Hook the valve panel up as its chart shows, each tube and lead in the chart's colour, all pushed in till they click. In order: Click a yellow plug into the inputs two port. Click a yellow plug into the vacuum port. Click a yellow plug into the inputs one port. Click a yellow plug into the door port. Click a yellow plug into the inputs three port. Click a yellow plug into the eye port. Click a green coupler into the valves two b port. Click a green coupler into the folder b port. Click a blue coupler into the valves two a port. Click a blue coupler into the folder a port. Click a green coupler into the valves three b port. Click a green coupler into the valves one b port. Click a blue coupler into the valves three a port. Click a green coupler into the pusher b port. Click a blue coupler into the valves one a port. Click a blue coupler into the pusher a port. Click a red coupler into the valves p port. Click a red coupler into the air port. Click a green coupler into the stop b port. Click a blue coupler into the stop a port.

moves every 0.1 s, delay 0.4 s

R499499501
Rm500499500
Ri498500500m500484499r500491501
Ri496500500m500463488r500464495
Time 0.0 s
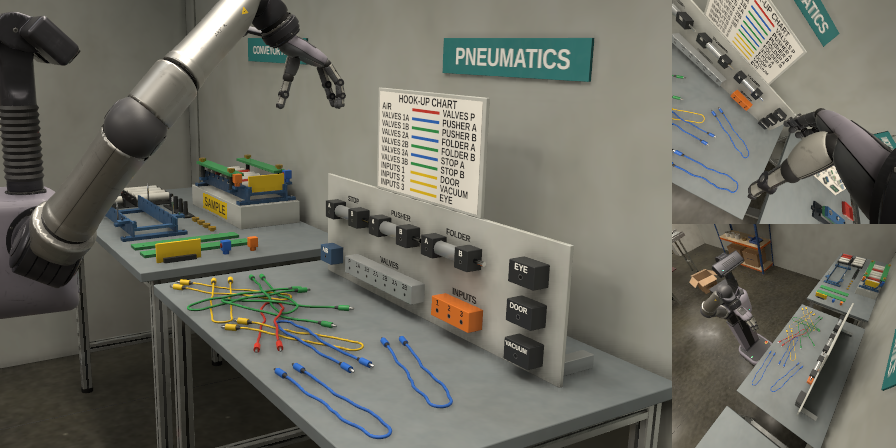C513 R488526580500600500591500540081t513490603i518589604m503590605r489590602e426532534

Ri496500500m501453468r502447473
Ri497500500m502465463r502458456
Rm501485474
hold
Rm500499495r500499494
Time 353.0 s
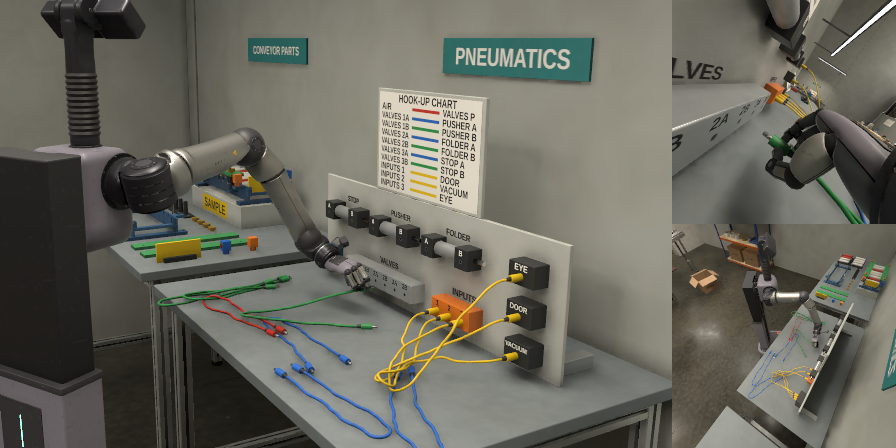C513 R520648692552584484542460419003t516527590i515548592m506538552r492537546e449561695

Rt499510496
hold
hold
hold
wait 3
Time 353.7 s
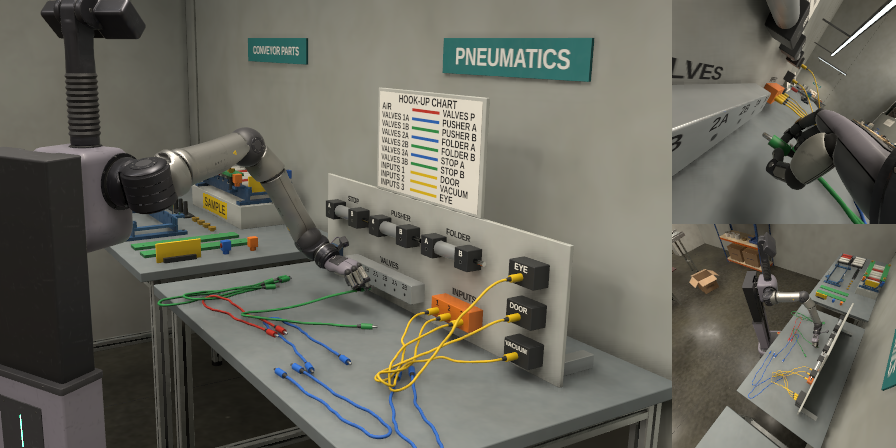C513 R520648692552584484542460419003t515527590i515548592m506538552r492537546e449561695

hold
hold
R499499500
R501499502500499500500
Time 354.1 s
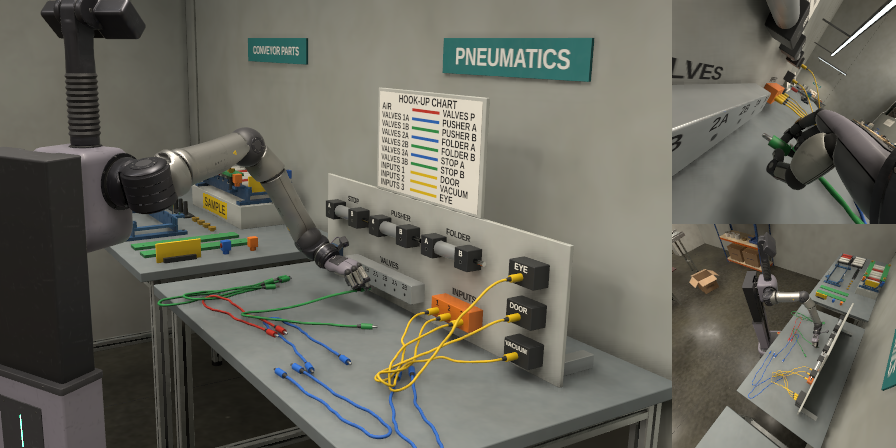C513 R520648692552584484542460419003t515527590i515548592m506538552r492537546e449561695

R502499503499498501500
R504499503
R504499503499498501500
R505499503500498501500
R504499503500498501500
R504499503499498501500
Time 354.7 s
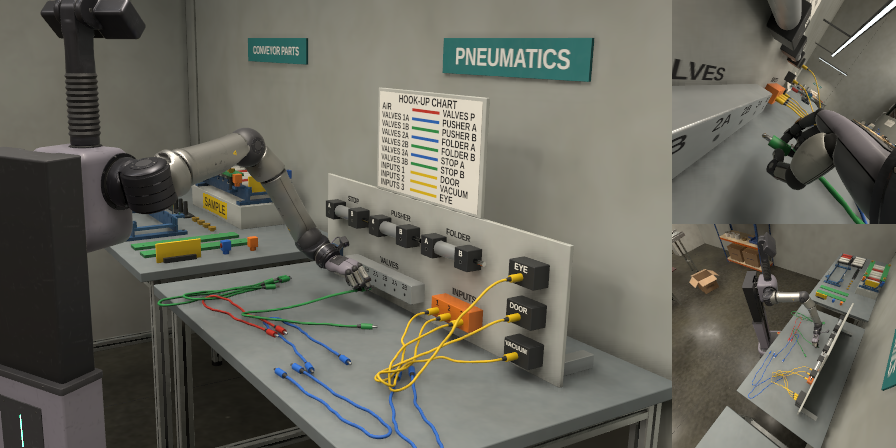C513 R520648693551584485543459419003t515527590i515548592m506538552r492537546e449561695

R504499503499498501500
R504499504499498501500
R504499503
R504499503500498500500
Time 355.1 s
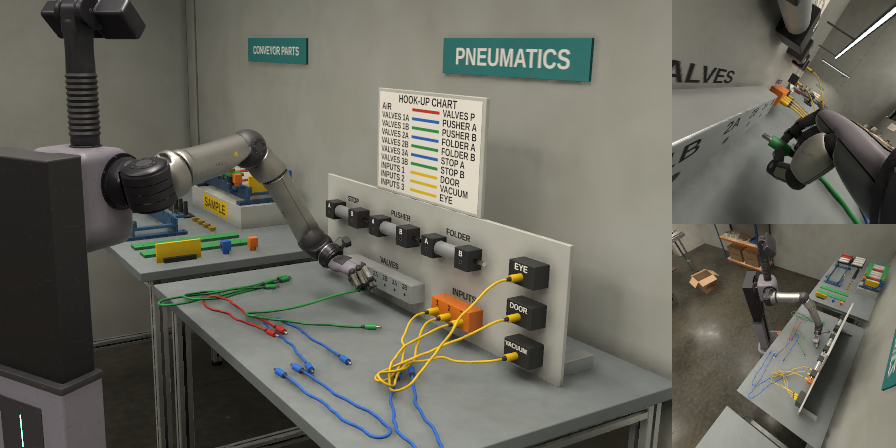C513 R522648694550585485545460420003t515527590i515548592m506538552r492537546e450562694

R505499503
R505499503
R505499503
R504499503
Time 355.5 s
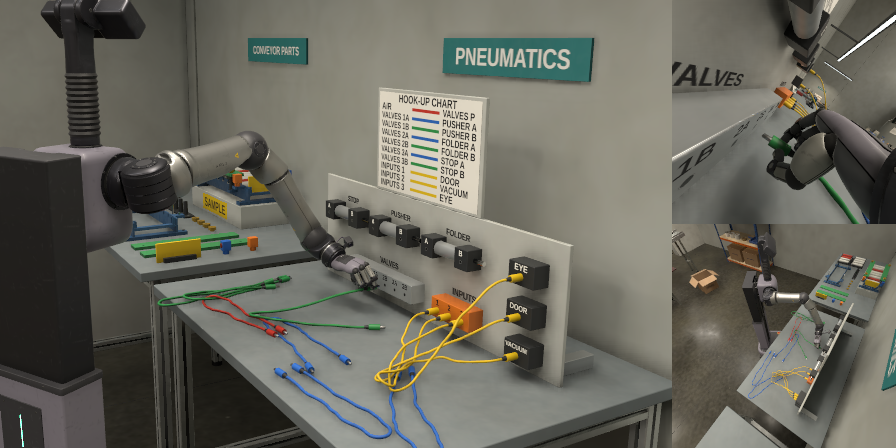C513 R524648695550586485547459422003t515527590i515548592m506538552r492537546e450563694

R504499502
R504498503
R504498502
R504499503t502512494i503487492
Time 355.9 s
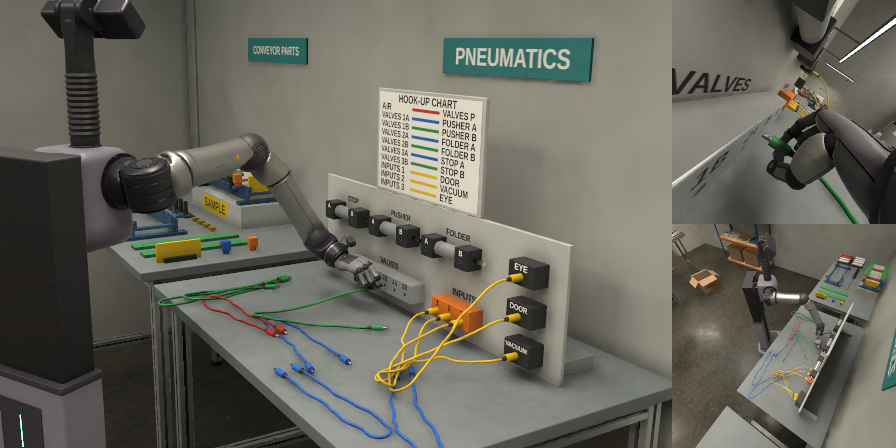C513 R526648696550586486548459422003t515527590i515548592m506538552r492537546e451564693

R504499504t503515493i503485490
R500500501t504517491i504483488
Rt505519490i505481486
Ri504481486
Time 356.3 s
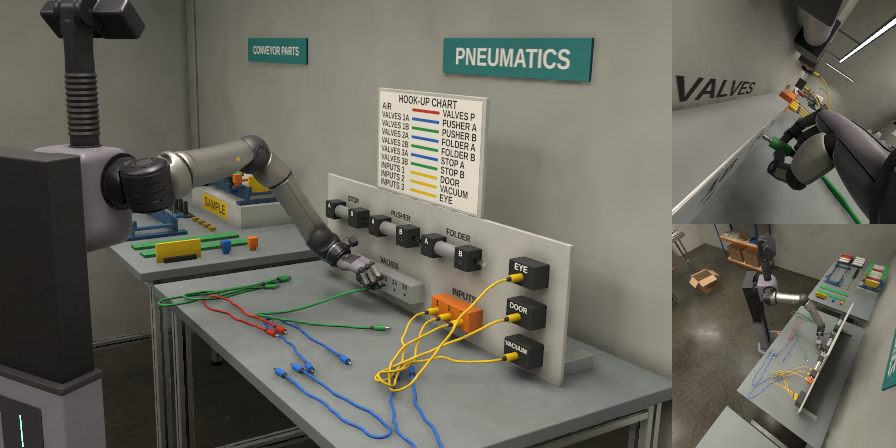C513 R527648696550586486548459422003t513527590i515548592m506538552r492537546e452565693

R499499502t505520489
hold
hold
R496499500t505521488i505480485
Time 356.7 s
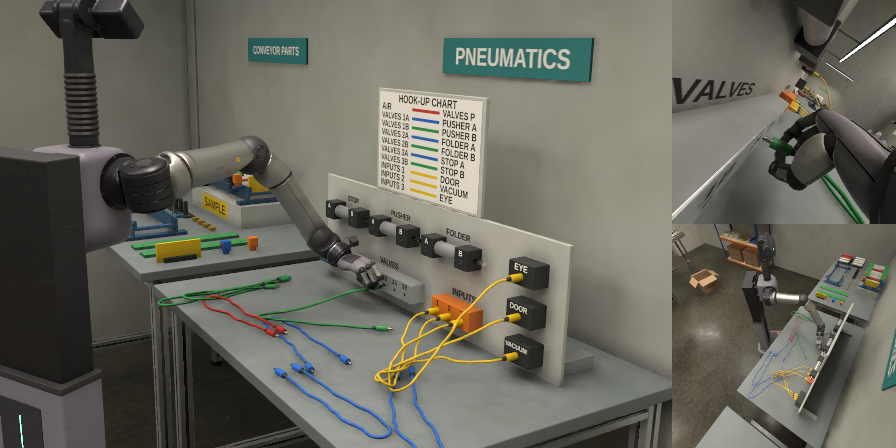C513 R527648696550585486548459422002t513528589i515547591m506538552r492537546e452565693

R491499497t505523486i505478483
R485498493
R482498490500501500500t504519489i504481486
R486498492t503515492i503485490m500500499r500500499
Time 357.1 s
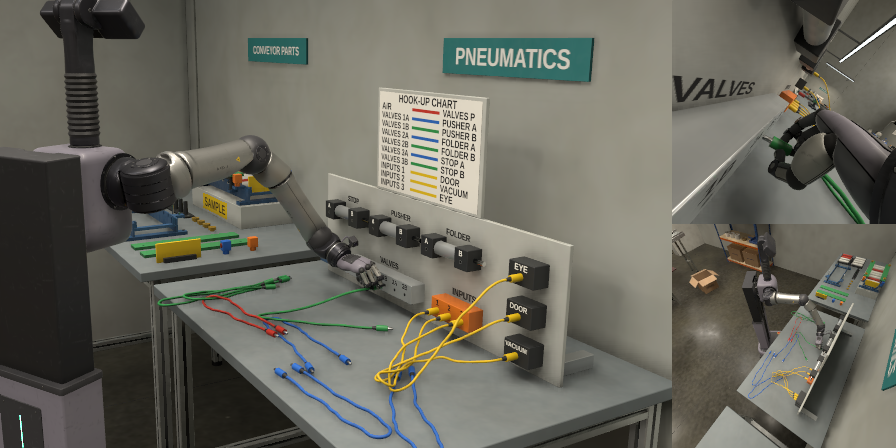C513 R527648696550585486548459422002t513528589i516547591m506538552r492537546e452565693

R494498497t503511495i502489493
R501499501
R504499503r500500501
R503499502
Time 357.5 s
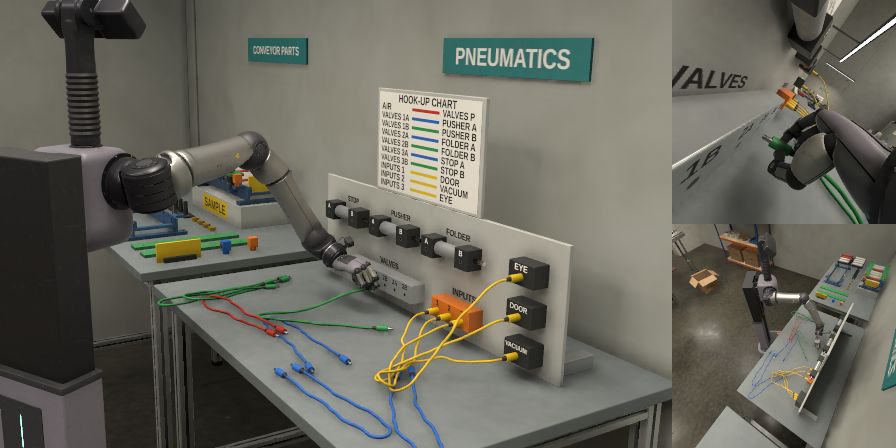C513 R523648694550586486548459422002t514528590i516547591m506538552r492537546e450561694

hold
hold
hold
R501499500500503500500
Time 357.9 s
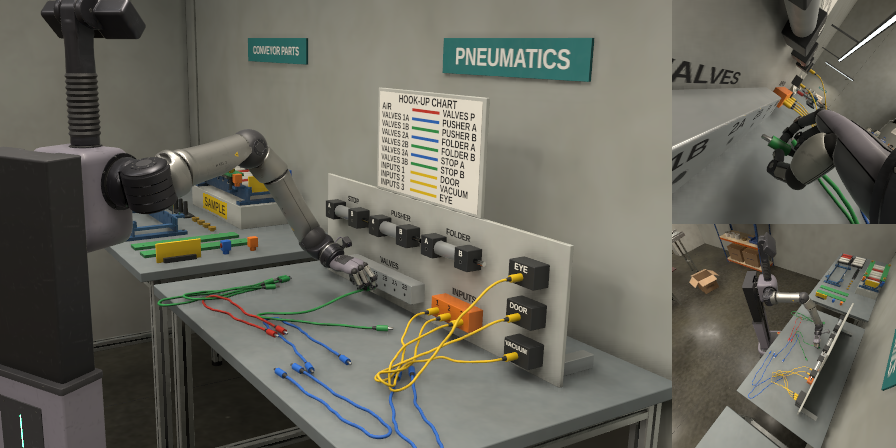C513 R523648694550586486547459422003t514527590i517547592m506538552r492537546e450562694

R503499500500508500500
R505499500500511500500
R505499500500509500500
R504499502
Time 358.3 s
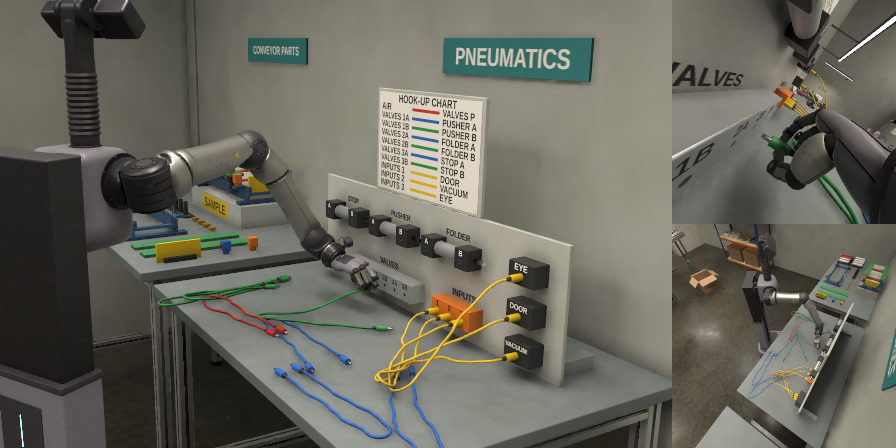C513 R524648694550586485547459422003t515527590i517547592m506538552r492537547e451562694

R503499502
R503499503
R504498503
R504499503
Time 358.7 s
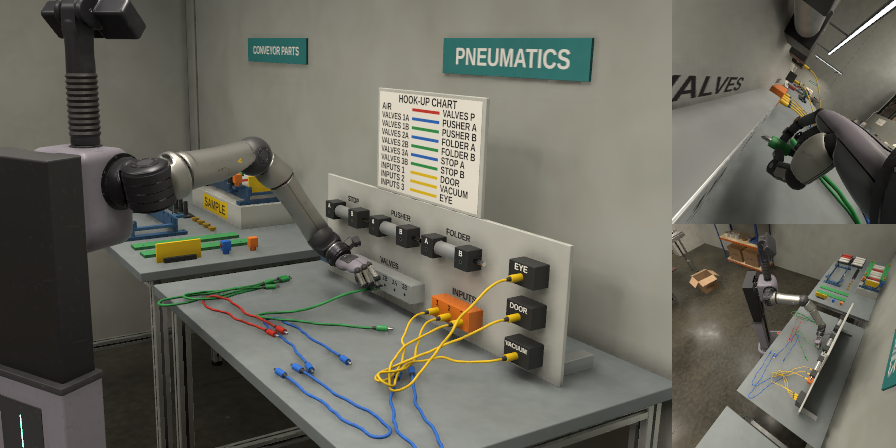C513 R526648694548586480538459417003t515527590i517547592m506538552r492537547e453566692

R504499502
R503499502t503512495i501488493m500500501
R504498502
Rt504515493i502485490
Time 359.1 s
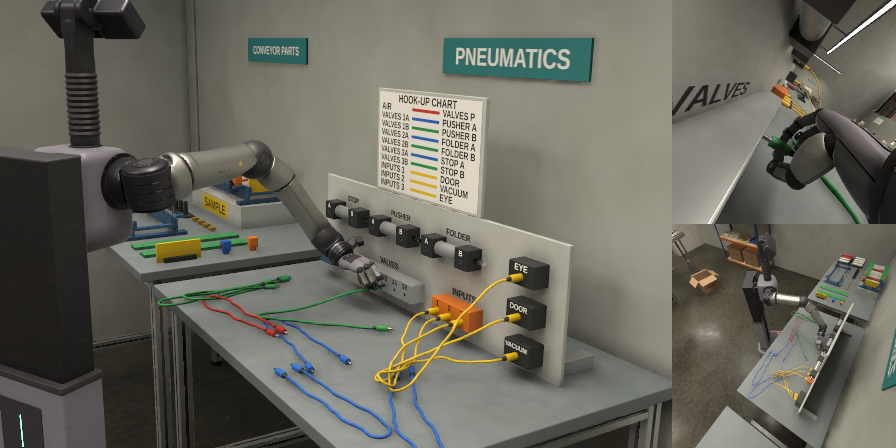C513 R527648696548586480538459417003t514527590i517547592m506538552r492537547e453568692

R503499502t504517491i502483488
Rt505520489i503482486
Rt505522488i504480485
R499499500t506524486i505479483
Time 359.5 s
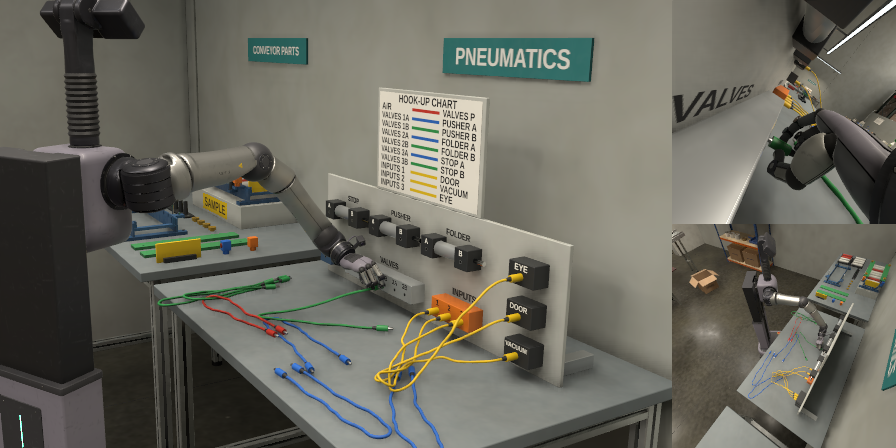C513 R528648696548586480538459417003t514527590i517547592m506538552r492537547e454569692

hold
hold
hold
hold
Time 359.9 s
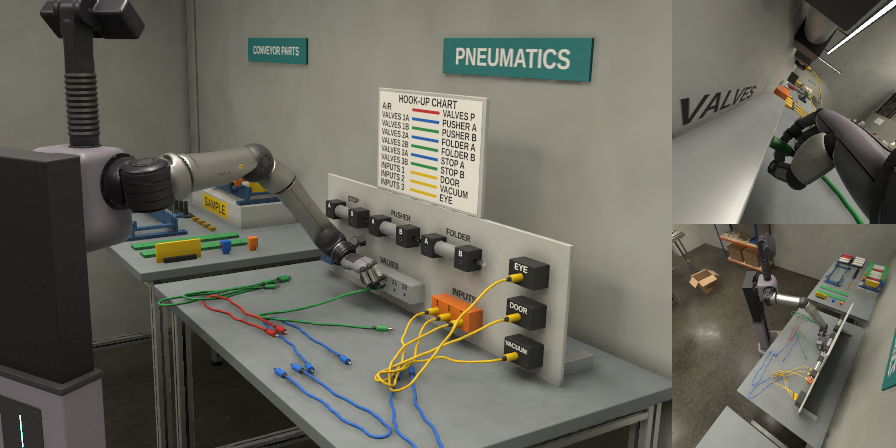C513 R528648696548586480538459417002t514528590i516547591m506538552r492537547e454569692

hold
R502498503500500499500
R504498506501499498500
R506499509
R507500509501499498500
R508501510501499498500
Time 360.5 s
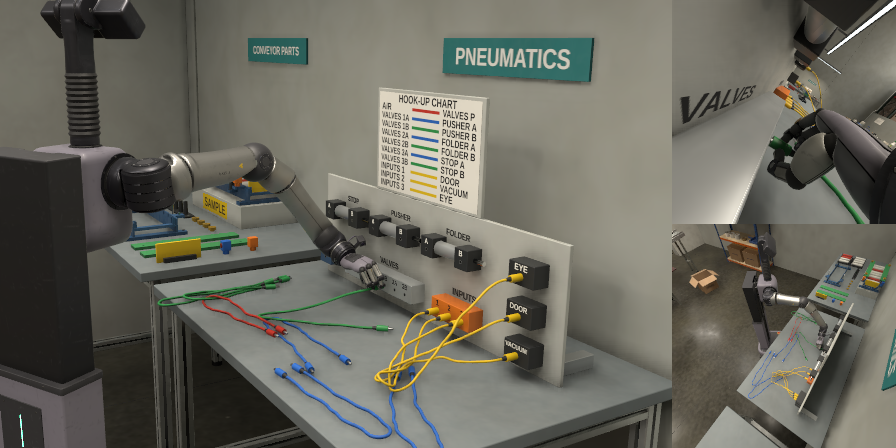C513 R528648696548585480538459417002t514528590i515547591m506538552r492537547e454569692

R509501511
R507502510
R505501510t505522486
hold
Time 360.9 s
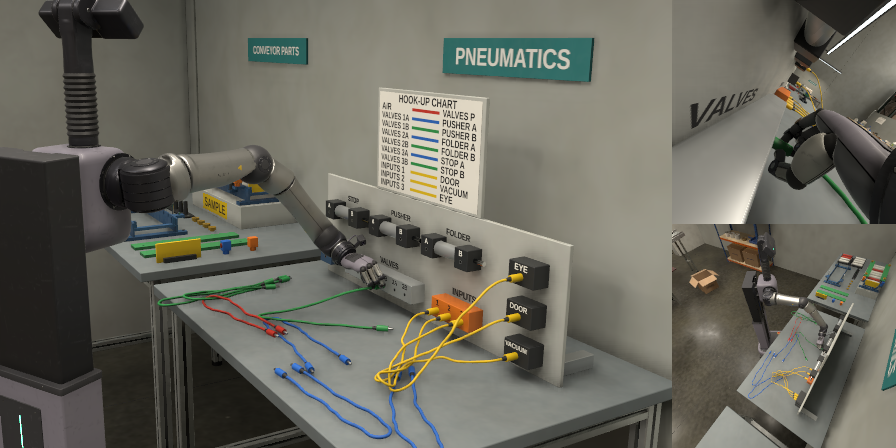C513 R529648697550585481538459417002t513528590i515547591m506538552r492537547e454572692

hold
R505501509
hold
hold
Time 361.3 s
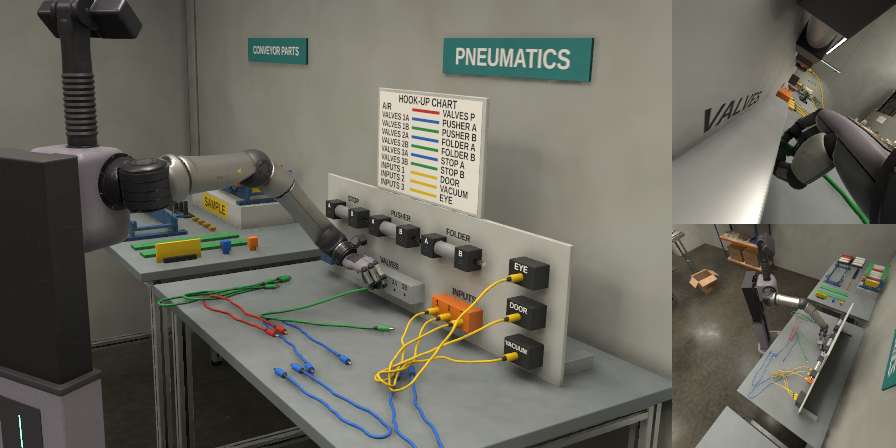C513 R530648698551584481537459417001t512529589i515548592m506538552r492537547e454573692

R504501508t505516491i504481488
R503501507t502506498i502492497
R502500505t500499500i500499500
R501500503t501497500i500501500
R498499499t501496500i500501499
R494498496t500495501i500502498
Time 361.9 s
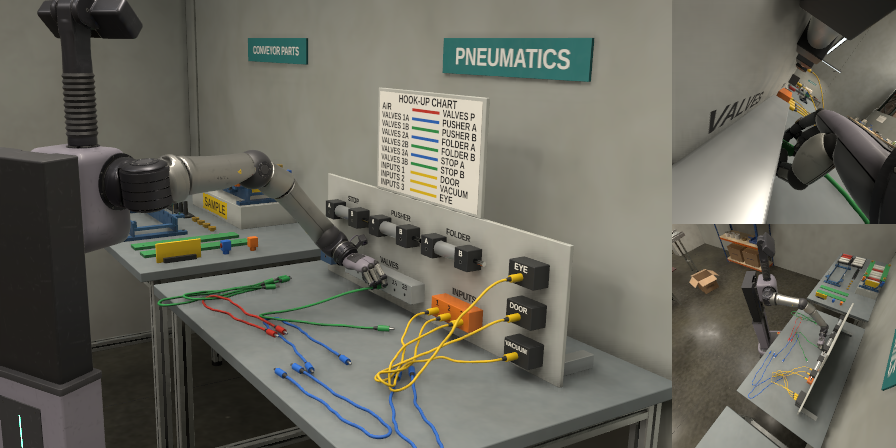C513 R530648699551584482537459417001t511530589i515550592m506538552r492537547e454573692

R490495494t501492502i499508498m500499504r500499504
R487493494t502494501i499509498m500498506
R483490494i499505500m500499507r500499504
R479486494t502498500m500500505r500499504
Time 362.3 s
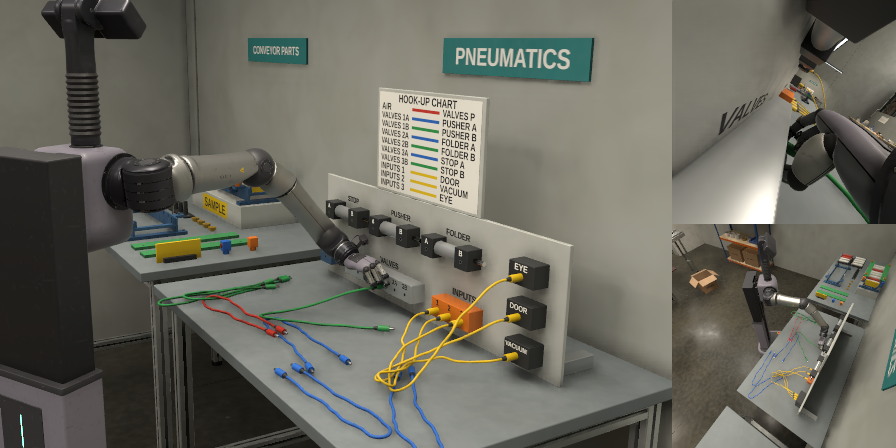C513 R530648699551584482538460417007t511526589i515553592m506538552r492537547e454571692

R473481492501501500500i500499500m500500504r500499504
R471478490502503500500i500499500r500499504
R474479485504506501500i500499500
R483483478507509501500
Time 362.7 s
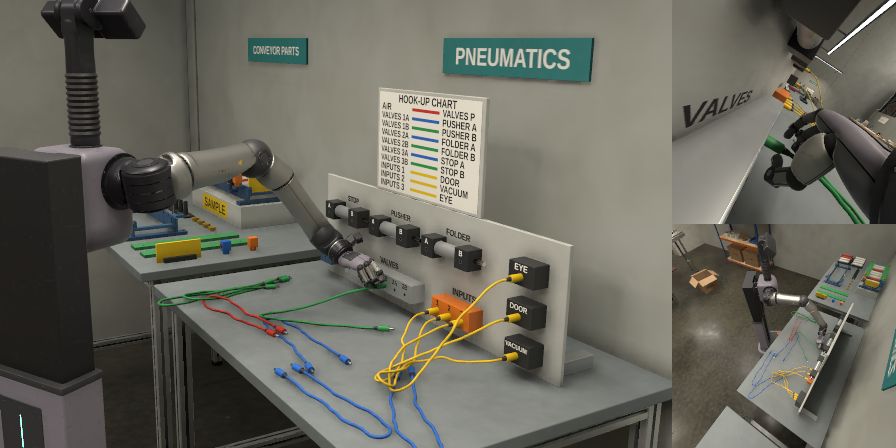C513 R526645697551584482538459417016t513520590i514561591m506536560r492535552e452565693

R494489469511513501500e506476484
R503494462514516500500
R508497458516518499500
R509500456516519499500
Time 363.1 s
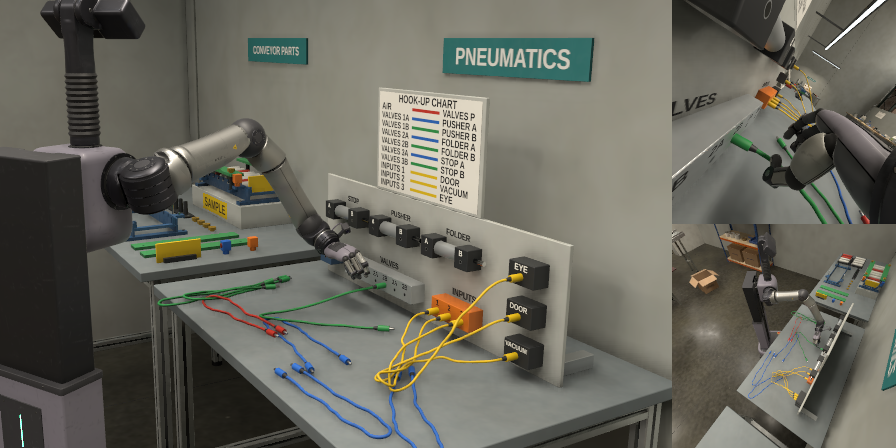C513 R517639692550585484534463413016t514520590i514560591m506536562r492534555e449553692

R509503457516519498500
R508507460515518497500
R507515467513515496500
R505522475511513496500
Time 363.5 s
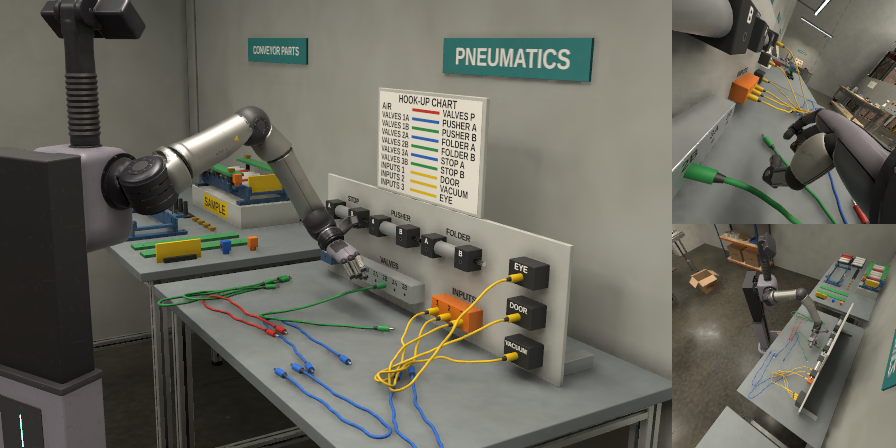C513 R520638677547588490513482403016t514520590i514559591m506536562r492534556e454546683

R503527484507509498500
R501525492505505499500
R499517497502502499500
hold
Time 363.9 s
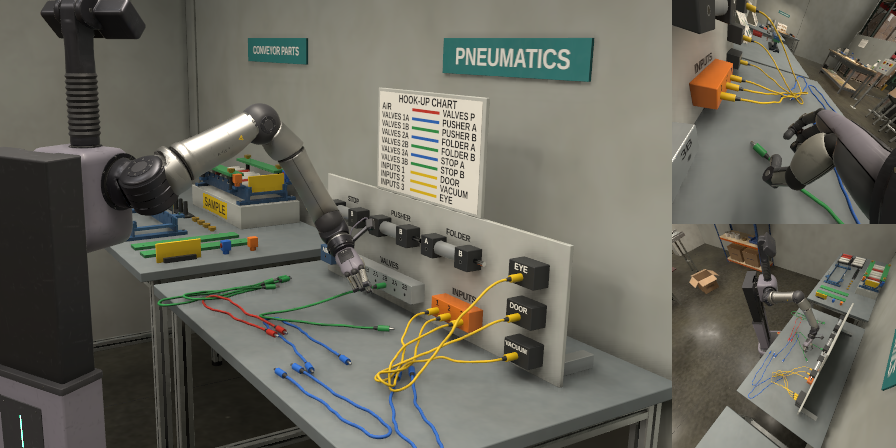C513 R522643666549587495495497400016t514520590i514559591m506536562r492534556e460547676

R498501500
R499499500500500500500
hold
hold
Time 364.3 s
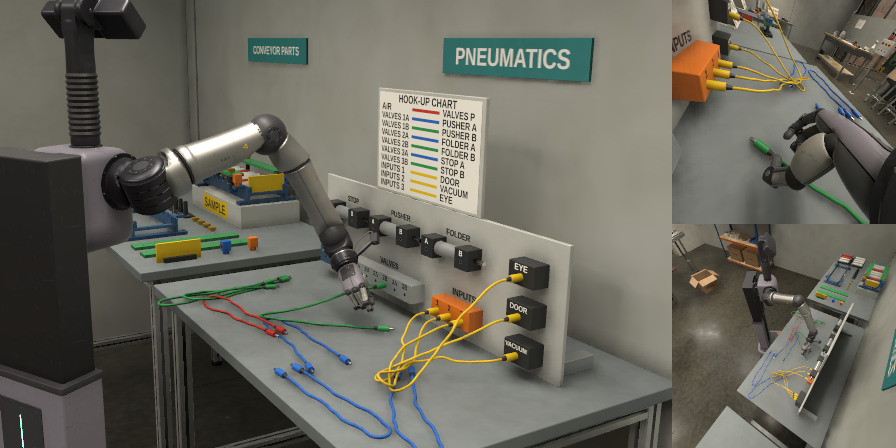C513 R523649665550586496491500400016t514520590i514559591m506536562r492534556e462551675

R501502498500502500500
R505505496500503500500
R510511493500506500500
R514516491500508500500
R513519491500508499500
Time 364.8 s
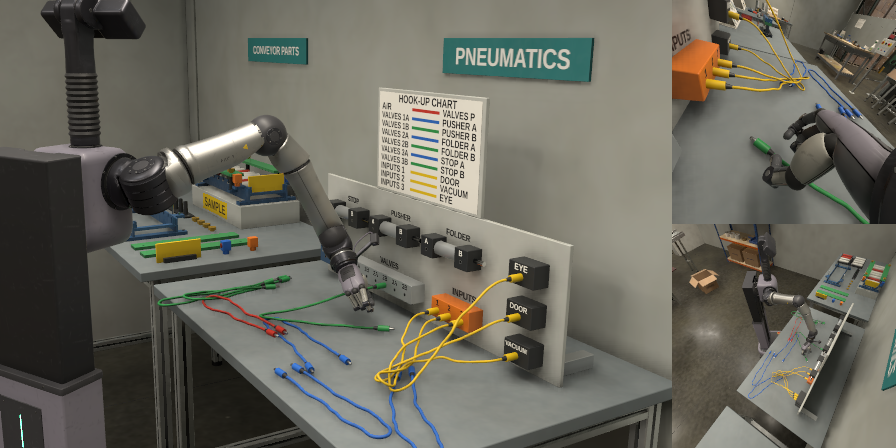C513 R523649665550587496491500400016t514520590i514559591m506536562r492534556e462552675

R510519492500506499500
R505517495
R501514498
R499511500e500512504
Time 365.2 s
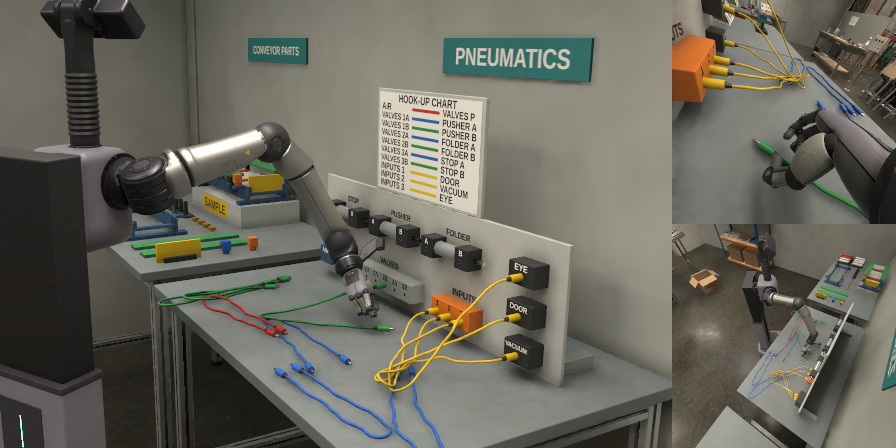C513 R526654663549587492484500401016t514520590i514559591m506536562r492534556e466559673

R499508500
hold
hold
Rm499501501
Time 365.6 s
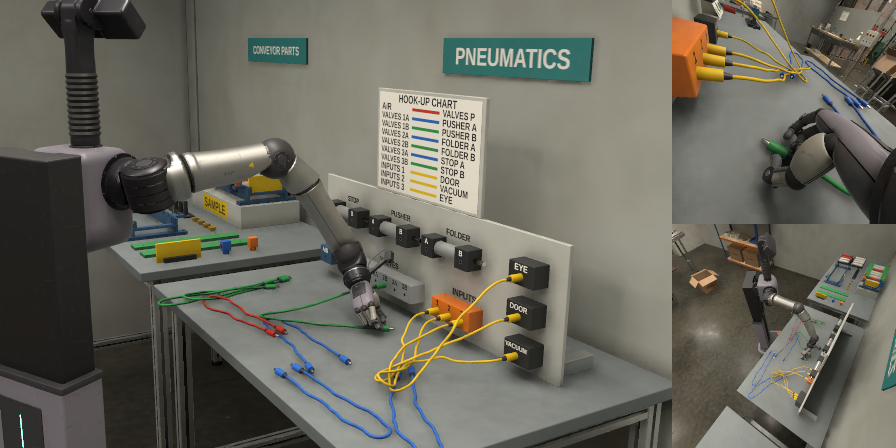C513 R528660661550586490480500402016t514520590i514559591m506536562r492534556e467565673

Rt500504500i500496500
Ri501495500
Rt501504500m500500501
Ri501495500
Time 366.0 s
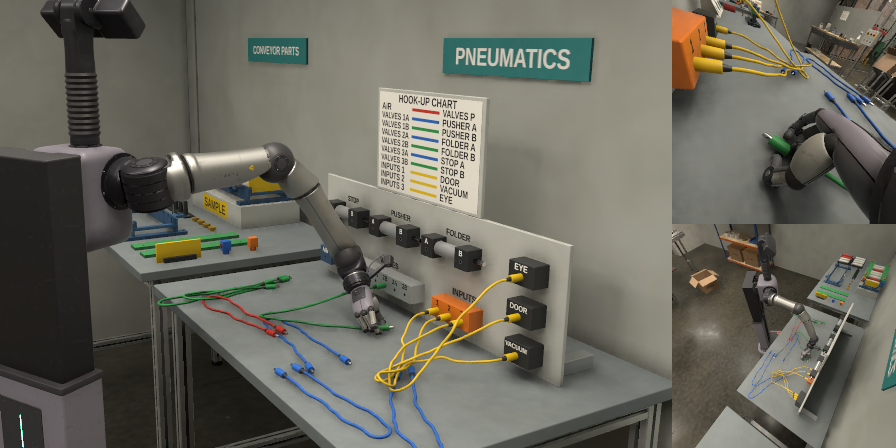C513 R528661661550586490480500402016t514520590i514559591m505536561r492534556e467566674

Rt500502500i500495500
Rt500502500i500495500
Rt500503500i500495500
Rt500503500i501495500
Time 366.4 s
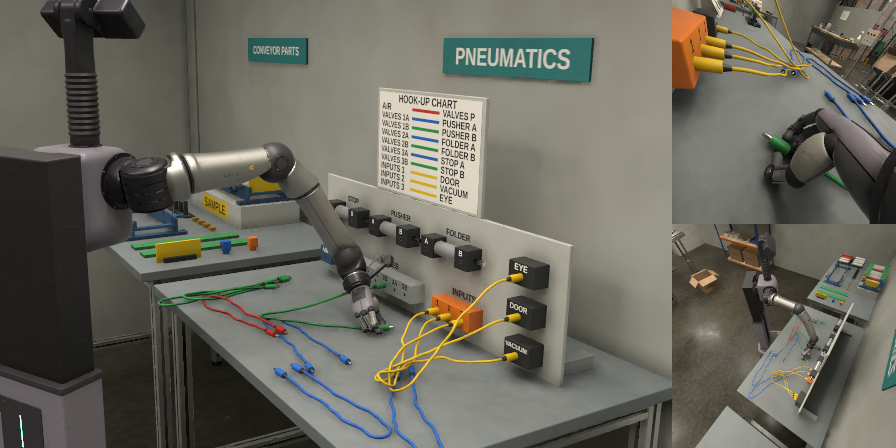C513 R528661661550586490480500402010t514523590i515555591m505537561r492534556e467566674

Rt500499500i500499500
Rt501508496i502491495m500500499r500500499
Rt502517490i504484488m500500498r500500497
Rt503523485i505480483m500500497
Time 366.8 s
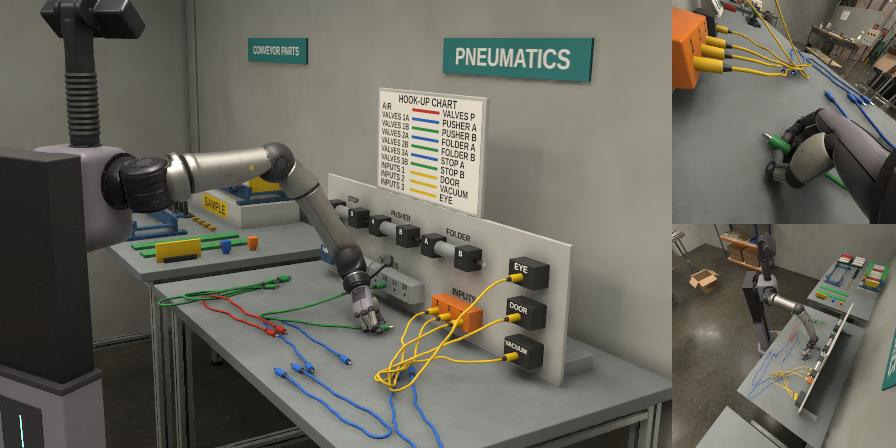C513 R528661661550586490480500402005t515526591i515550592m505536561r492534556e467566674

Rt503522486i504481485
R499499500t503519489i504483489m500500497r500500498
Rt502516492i503485492r500500498
Rm500500497r500500498
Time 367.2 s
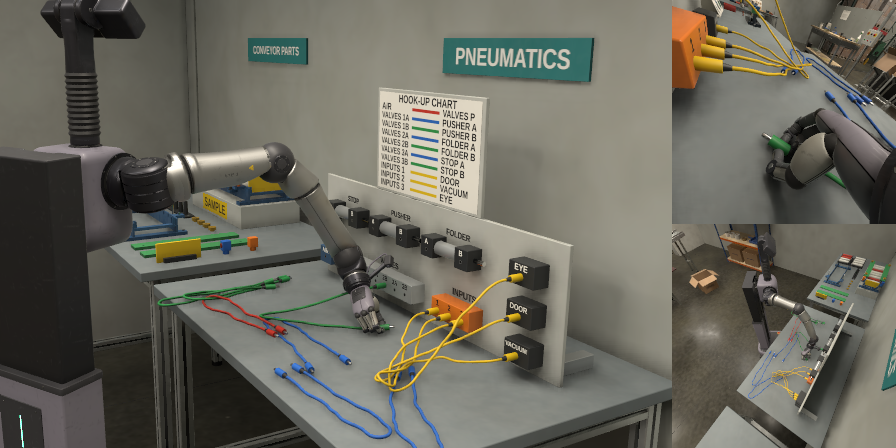C513 R529661661550586490480500402002t515527589i516547590m505537560r492534554e467567674

Rt501512494i502488493r500500498
Rt501510495i502489494m500500498r500500498
Rm500500498r500500498
Rm500501498r500501498
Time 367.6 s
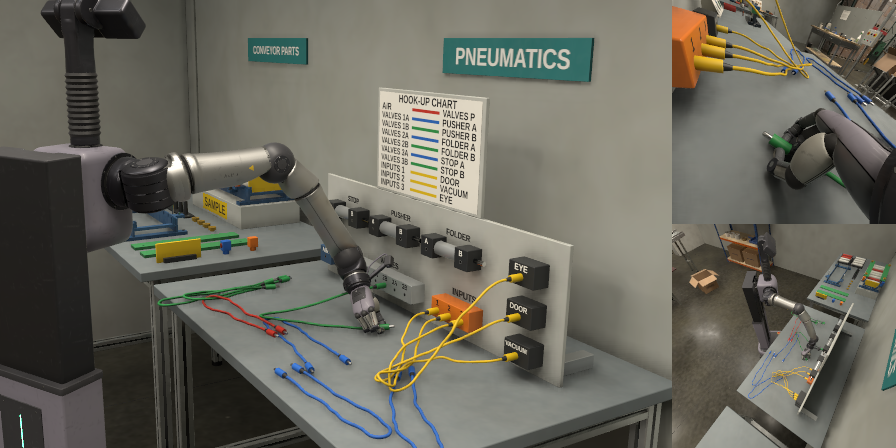C513 R529661661550586490480500402002t515528589i515548591m505537556r492534551e467567674

hold
hold
hold
Rt502511495i500488493r500501499
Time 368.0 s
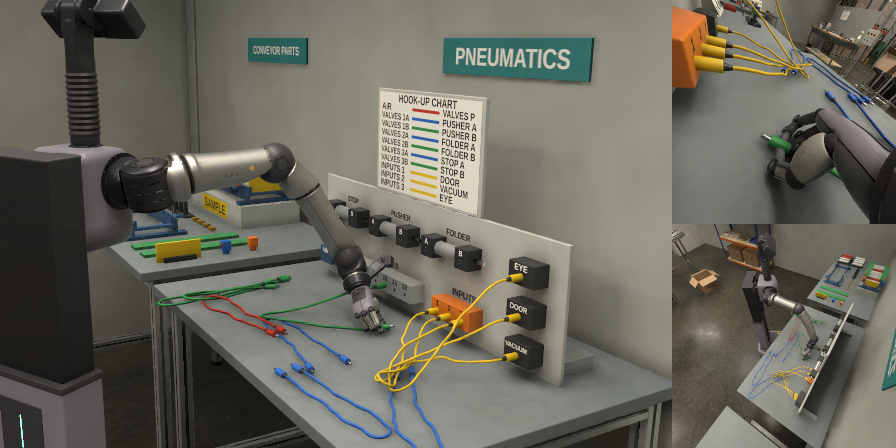C513 R529661661550586490480500402002t514528589i518548592m505537554r492534549e467567674

hold
hold
hold
R499495500
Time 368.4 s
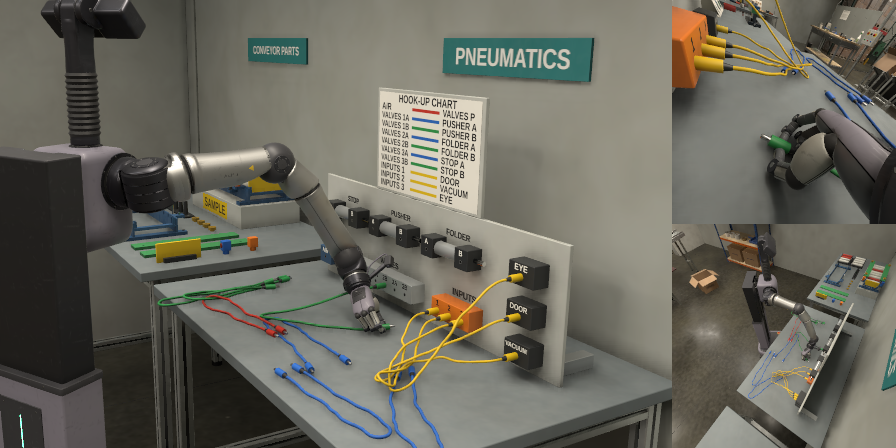C513 R529661661550586490480500402002t514528589i517548592m505538553r492536547e467567674

R499490500
R499480500
R499472499500499500500
R500462496500496501500
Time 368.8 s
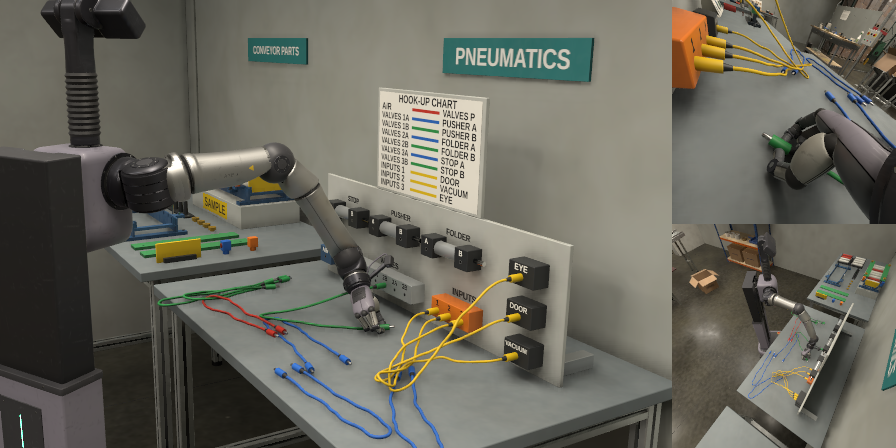C513 R529661661550586490480500402003t515528589i515548592m505538553r492536547e467566674

R502455492500493502500t500511495
R505448485500488504500e492452480
R508444478500484505500t501512494i503487492e490449473
R511445470500481505500t501511495i502488493e489451466
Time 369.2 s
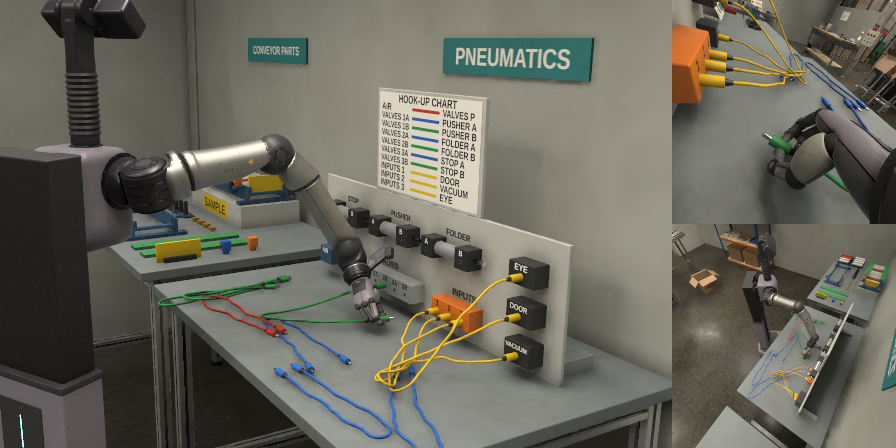C513 R529651661549587491483500401003t515528589i515548592m505538553r492536547e466559672

R514449463500479505500e490457459
R518459454500478506500i502488493e492467454
R521466448499478506500
R522470446498478506500
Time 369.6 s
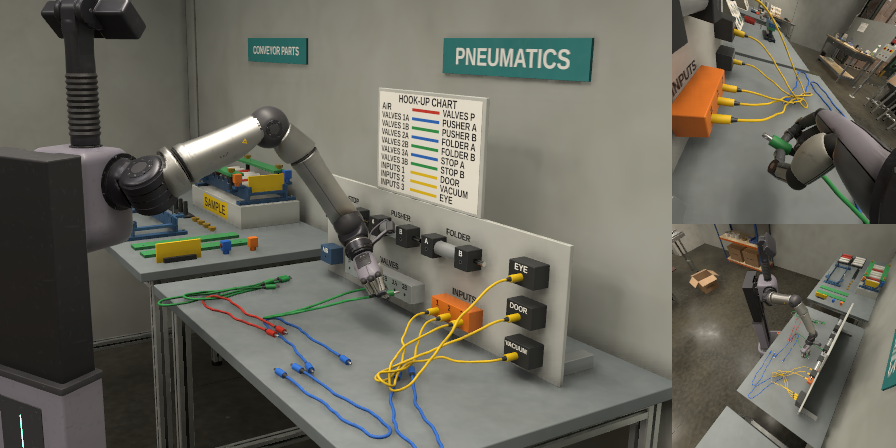C513 R531635655546589499499500400002t514528589i516548592m505538553r492536547e463542664

R522470450498479505500
R523474462498481504500
R525480476498484504500e502504469
R527489493498489502500e508512487
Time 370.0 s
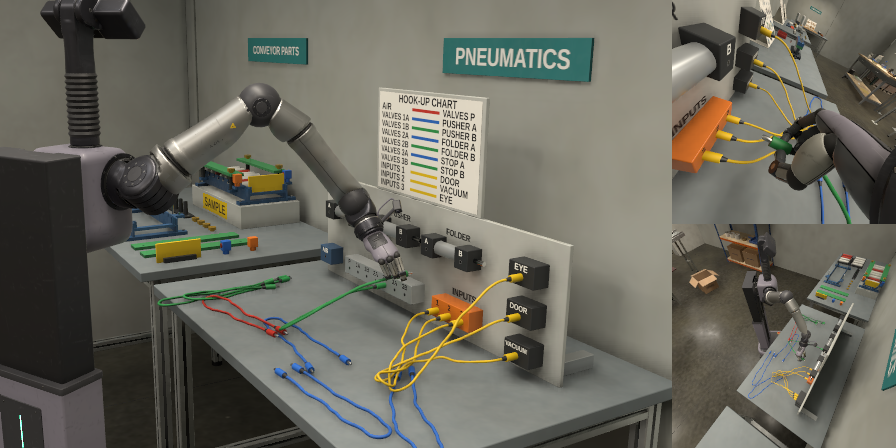C513 R538623639538592510525500403002t513528589i516548591m505538553r492536547e460532647

R528497505499493501500e513518498
R522501510t502513494i503487492
R515501508500499500500t502515493i503485491
R507499504t503517491i504483489
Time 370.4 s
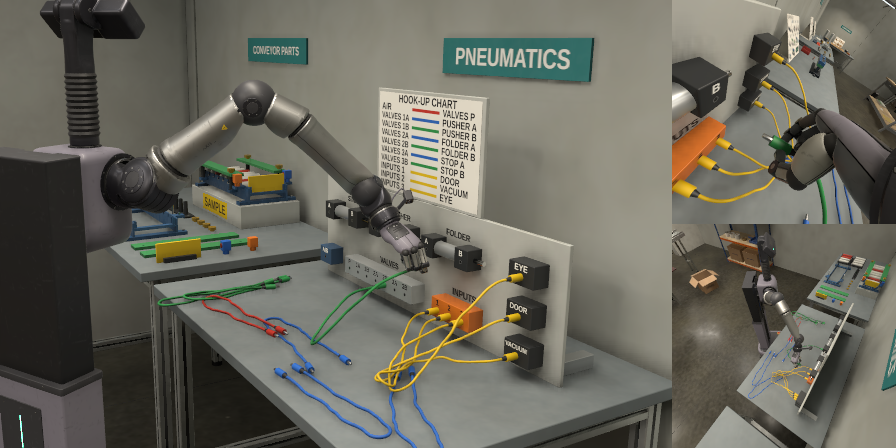C513 R546615628531594515543500410003t513528590i515548591m505538553r492536547e460532635

hold
Rt502512495i502488493m500500499
Rt502511495
R499499501i502489493
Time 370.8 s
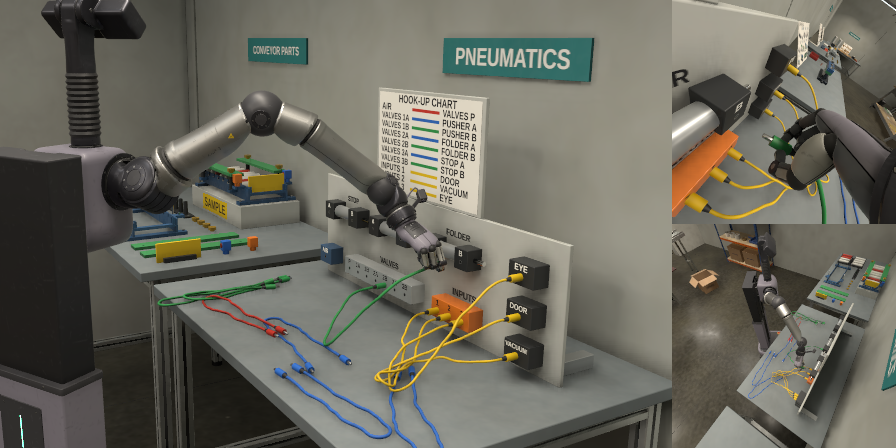C513 R553616631530594516546500411002t512528589i516547591m505538553r492536547e464537636

hold
hold
R499499502
hold
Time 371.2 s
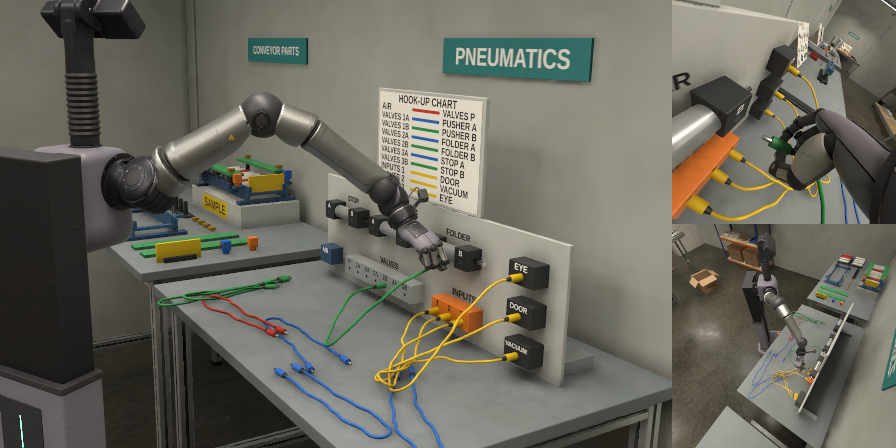C513 R553616631530594516546500411002t512528590i516547592m505538552r492536547e464537636

hold
hold
hold
hold
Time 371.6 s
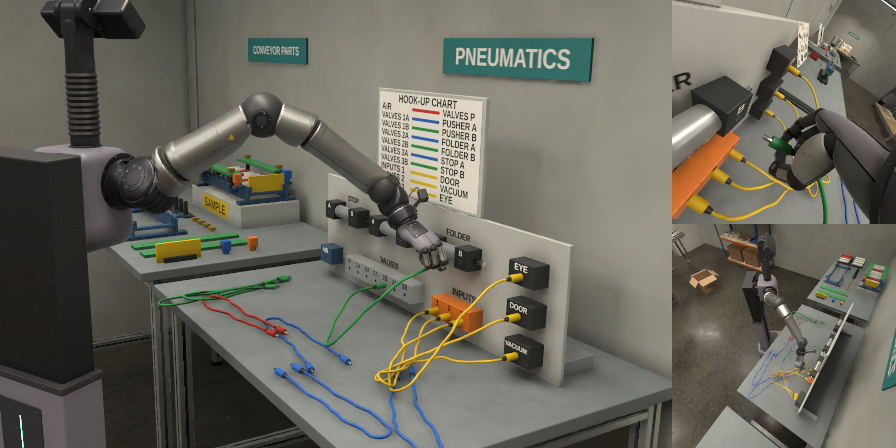C513 R553616631530594516546500411003t512528590i516547592m505538552r492536547e464537636

hold
hold
hold
hold
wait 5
